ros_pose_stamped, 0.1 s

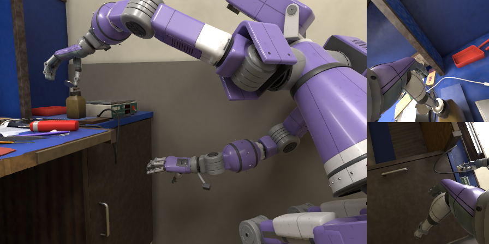R 490 307 132, 76 27 -59, 7 87 49, 96, tips 15 -12 123, 21 104 125, 4 107 125, -13 107 122. L 609 633 503, 7 25 -97, -46 -85 -25, 73, tips 15 -3 125, 21 -91 125, 4 -91 125, -12 -91 122. Camera -426 656 492, 89 -43 -15, -44 -90 0
right_pose: {position: {x: 0.4900, y: 0.3071, z: 0.1316}, orientation: {x: 0.139, y: 0.880, z: 0.215, w: 0.401}}
right_gripper: {position: 0.0960}
right_thumb: {thumb_x: 0.0151, thumb_y: -0.0122, thumb_z: 0.1230}
right_index: {index_x: 0.0212, index_y: 0.1041, index_z: 0.1248}
right_middle: {middle_x: 0.0040, middle_y: 0.1065, middle_z: 0.1254}
right_ring: {ring_x: -0.0126, ring_y: 0.1069, ring_z: 0.1218}
left_pose: {position: {x: 0.6089, y: 0.6331, z: 0.5034}, orientation: {x: -0.961, y: 0.242, z: -0.006, w: 0.130}}
left_gripper: {position: 0.0725}
left_thumb: {thumb_x: 0.0154, thumb_y: -0.0033, thumb_z: 0.1250}
left_index: {index_x: 0.0210, index_y: -0.0906, index_z: 0.1254}
left_middle: {middle_x: 0.0041, middle_y: -0.0909, middle_z: 0.1255}
left_ring: {ring_x: -0.0125, ring_y: -0.0912, ring_z: 0.1220}

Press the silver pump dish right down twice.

right_pose: {position: {x: 0.4901, y: 0.3068, z: 0.1322}, orientation: {x: 0.139, y: 0.880, z: 0.215, w: 0.401}}
right_thumb: {thumb_x: 0.0149, thumb_y: -0.0120, thumb_z: 0.1231}
right_index: {index_x: 0.0205, index_y: 0.1066, index_z: 0.1238}
right_middle: {middle_x: 0.0041, middle_y: 0.1063, middle_z: 0.1255}
right_ring: {ring_x: -0.0123, ring_y: 0.1073, ring_z: 0.1210}
left_pose: {position: {x: 0.5982, y: 0.6196, z: 0.5365}, orientation: {x: -0.961, y: 0.242, z: -0.007, w: 0.135}}
left_gripper: {position: 0.0745}
left_thumb: {thumb_x: 0.0155, thumb_y: -0.0013, thumb_z: 0.1244}
left_index: {index_x: 0.0210, index_y: -0.0901, index_z: 0.1254}
left_middle: {middle_x: 0.0041, middle_y: -0.0911, middle_z: 0.1255}
left_ring: {ring_x: -0.0125, ring_y: -0.0906, ring_z: 0.1220}
